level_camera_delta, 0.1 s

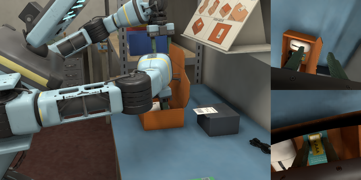R 105 444 997, 13 99 3, 16 1 -99, 34. L 111 239 1200, 7 99 -8, 98 -5 21, 56. Base. Camera 474, -1 32 95, 100 3 0

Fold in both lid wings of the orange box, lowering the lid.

R500500500500500500506 L500500500500500500500 B500500500
